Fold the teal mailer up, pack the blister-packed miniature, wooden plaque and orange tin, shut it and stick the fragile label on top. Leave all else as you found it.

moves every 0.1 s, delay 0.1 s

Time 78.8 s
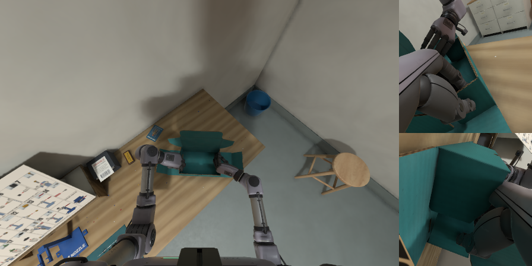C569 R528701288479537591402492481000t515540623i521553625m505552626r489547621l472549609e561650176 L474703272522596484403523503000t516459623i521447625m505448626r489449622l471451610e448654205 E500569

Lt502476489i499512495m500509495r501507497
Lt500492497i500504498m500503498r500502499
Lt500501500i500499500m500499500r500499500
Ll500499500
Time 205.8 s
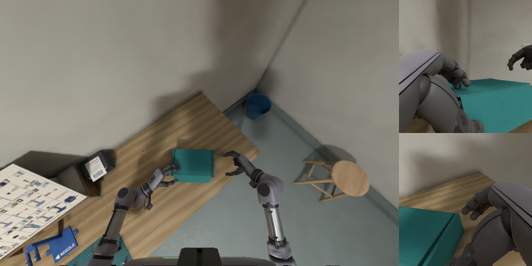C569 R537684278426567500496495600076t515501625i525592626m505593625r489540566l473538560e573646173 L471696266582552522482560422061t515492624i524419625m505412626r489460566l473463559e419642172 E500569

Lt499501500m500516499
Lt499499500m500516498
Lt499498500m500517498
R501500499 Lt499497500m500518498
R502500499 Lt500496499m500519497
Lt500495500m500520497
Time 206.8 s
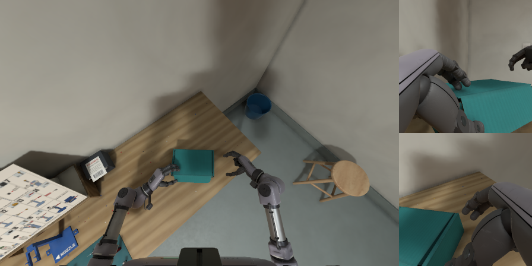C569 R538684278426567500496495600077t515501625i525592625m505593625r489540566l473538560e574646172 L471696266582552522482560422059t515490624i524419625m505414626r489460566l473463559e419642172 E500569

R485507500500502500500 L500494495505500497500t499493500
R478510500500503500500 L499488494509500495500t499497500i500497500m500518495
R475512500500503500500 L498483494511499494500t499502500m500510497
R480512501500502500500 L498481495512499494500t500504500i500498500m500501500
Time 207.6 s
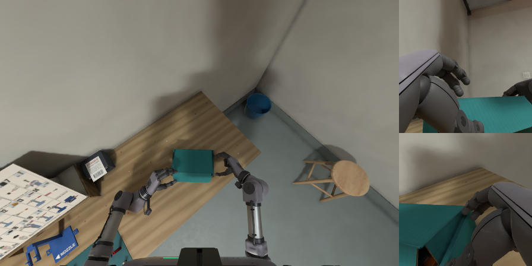C569 R526692279426567504501495600077t515501625i525592625m505593625r489540566l473538560e552647173 L471681263588529537496583445058t515491624i524415625m505421625r489460566l473463559e415641172 E500569

L499493499m500488501
L500499499501500499500t500504500
L500500500t500503500
hold
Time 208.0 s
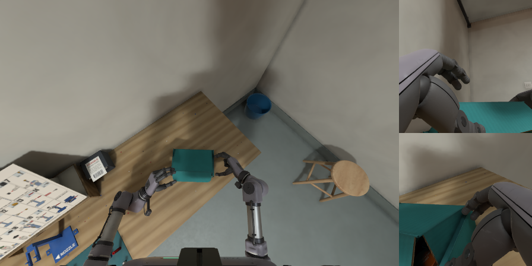C569 R526692279426567504501495600077t515501625i525592625m505593625r489540566l473538560e552647173 L470680263589527538497585447069t515496625i524413625m505413625r489460566l473463559e415641172 E500569

Lt500501500
hold
R499500500 L501500501t499499499
Lt499498500
hold
Lt500498500
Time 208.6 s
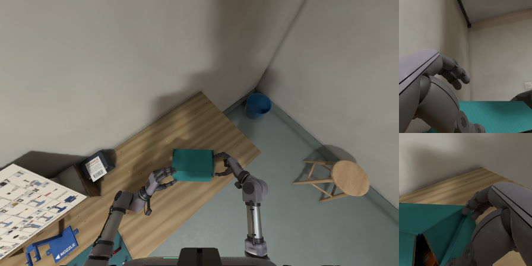C569 R526692279426567504501495600077t515501625i525592625m505593625r489540566l473538560e551647173 L471680263589527538497585447067t515494624i524413625m505413625r489460566l473463559e416641172 E500569

hold
L500500500499500500500t500498500i500501500m500501500
R499501501500498500500 L501500503493500502500
R498502501500497500500 L502501505485500504500t500498500i500502500m500502500
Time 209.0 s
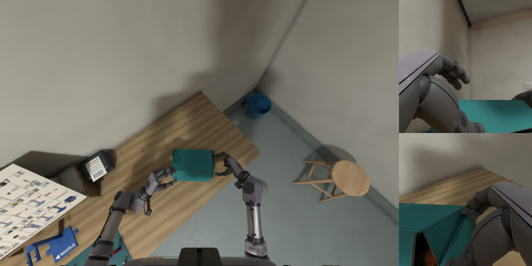C569 R525692279426567503500495600077t515501625i525592625m505593625r489540566l473538560e552647173 L471680264588531536496580441064t515492624i524413625m505414625r489460566l473463559e415640172 E500569

R496505501 L503501506481501505500t500499500m500501500
R494509500 L503501506481500505500t500499500i500502500m500501500
R495511500 L503501506481500506500m500501500
R499511500 L503502506481500506500t500498500i500502500m500502500
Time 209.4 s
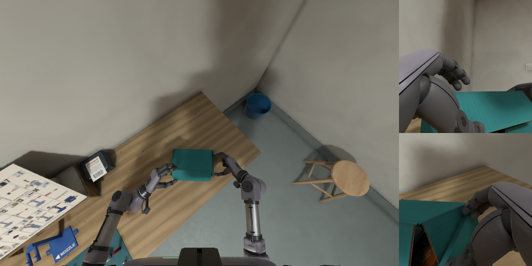C569 R524695279425567502499495600077t515501625i525592625m505593625r489540566l473538560e551648175 L472681266586544525490563423062t515492624i524415625m505415625r489460566l473463559e414637168 E500569

R500507500 L503501507481500505500t500497500i500502500m500501500
L503501507483499505500t500491500i500504500m500504500r500500499l500499499
Ri500502501 L501499506t500484499i499508500m500507499r500500497l500500498
L500498504t501484499i499508500m500508499l500500497
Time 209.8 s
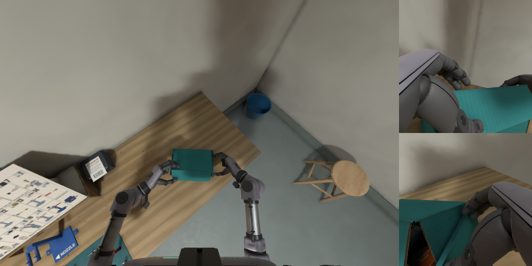C569 R524695279425566504499493600076t515501625i525591626m505593625r489540566l473538560e551648175 L473682268583554515487544411045t516480624i523421625m505419625r489460564l473463558e419639165 E500569

L499498503502501501500t501486498i500507500m500507499r500500497
Ri500503500 L500498504504501500500t499507500i500499500m500502500r500500503l500500502
R500506499 L500498504504501500500t498512501m500500501
Ri500504500 L500498504505500500500i500499500m500501501
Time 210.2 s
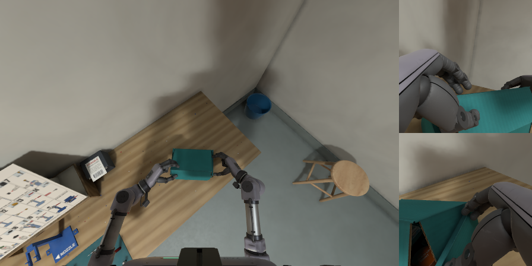C569 R524695279425566504499492600076t515501625i525591626m505593625r489540566l473538560e552648175 L473681270583554516486547413043t516481624i523423625m505423625r489460565l473463559e419639167 E500569

Ri500503499 L500498504505500500500t499507500
L500498504505501500500t499500500
Ri500503499 L500499503506501500500t500496500
L500500503507501500500t500486499i500504500m500504499r500500498l500500499
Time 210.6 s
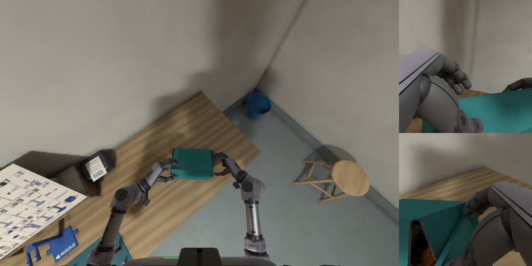C569 R524695279425566504499492600077t515501625i525593625m505593625r489540566l473538560e552648175 L473680271583553520485554417047t515486624i523424625m505424625r489460566l473463559e417640169 E500569

L501501503507501500500t501478497i499508499m500509498r500500497l500500497
L501500504506501500500t502474494i499512498m500512497r500500497
L500500503504500500500t499505501i500498501m500498501r500500501l500500501
Ri500499501 L500500501t498515502i501494501m500493501
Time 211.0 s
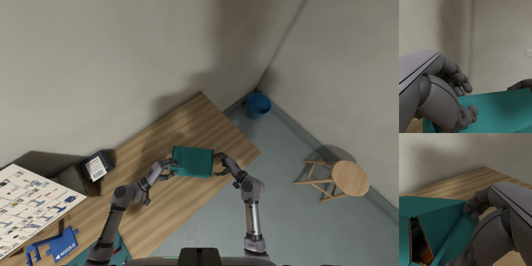C569 R524696279425566504499493600078t515501625i525595625m505593625r489540566l473538560e552648175 L473680273583551523485561422018t517466622i522433624m505432624r489460564l473463557e416640171 E500569

Ri500498501 Lt497520503m500492502
Lt499513501m500497501r500500501
Ri500497500 Lt499508500
Lt500504500m500501500
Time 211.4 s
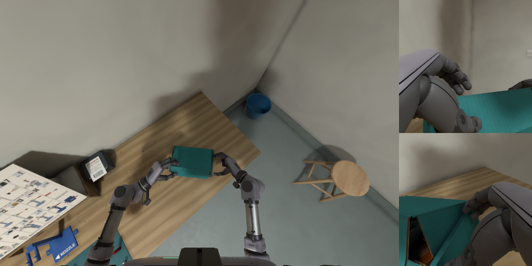C569 R524696279425566504499493600078t515501625i525595625m505593625r489540566l473538560e552648175 L473680273583551524485561422048t514487625i523426625m505425626r489460566l473463559e416640171 E500569

Ri500496500 Lt500499500
R501503498 Li500496500m500497499
R502499498i500496501 L500499500498501500500t501501500i501493500m500493500
R503494498i499495501 L499499501496501500500t500505500i501490500m500490500
R504489498 L499499501495501500500
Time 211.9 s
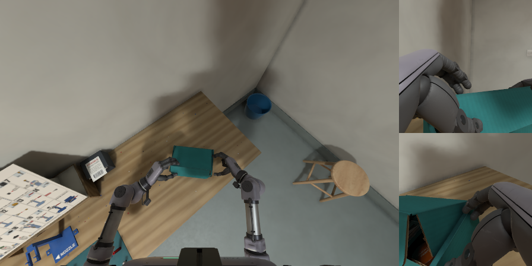C569 R524695279425566503499494600077t515501625i525593625m505593625r489540566l473538560e552648174 L473680273583551522484559421052t515487625i523421625m505420625r489460566l473463559e416640171 E500569

R503488499499501499500i500499500 L498499501493501501500
R499493500499505500500i500502500 L498498502490502501500t500501500
R495499501500508500500 L497497503486503501500
L496496504485503501500
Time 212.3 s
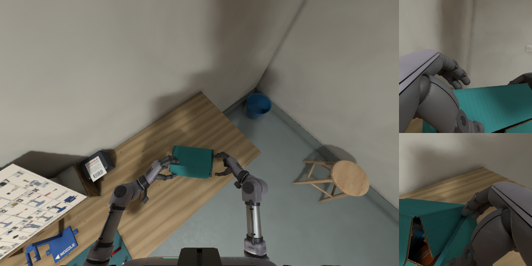C569 R525691279426567506503495600076t515501625i525591626m505593625r489540566l473538560e547646172 L472679273583554513482549415062t515492625i524415625m505415625r489460566l473463559e416641171 E500569

R499501500500502500500 L497495504485502501500
L499493505485501501500
L500491507486500501500
L500489508487500501500
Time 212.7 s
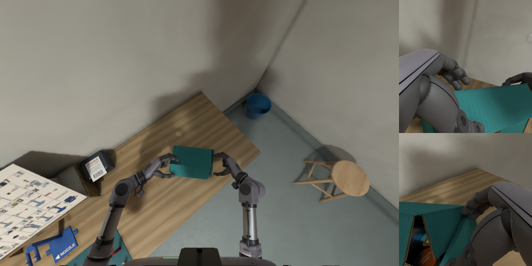C569 R524692279426567508507495600077t515501625i525592626m505593625r489540566l473538560e546646172 L471676275582557497479526406062t515492625i524415625m505415626r489460566l473463559e418643174 E500569

L501489508488500501500
L501490508488500502500
L501491509488500502500
L502490509489500501500
